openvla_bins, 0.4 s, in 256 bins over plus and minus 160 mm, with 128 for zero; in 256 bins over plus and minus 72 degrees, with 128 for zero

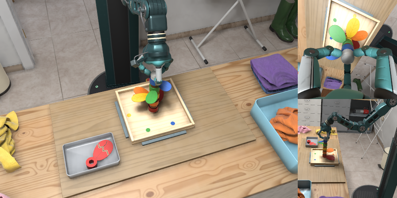R 23 -80 1001, -2 62 79, -15 -78 61, 32, tips 0 -24 136, 22 13 136, -21 12 136. Camera 966, 3 -62 -78

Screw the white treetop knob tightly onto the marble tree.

128 129 128 127 142 146 24 128 132 125 120 124 124 135 124 124
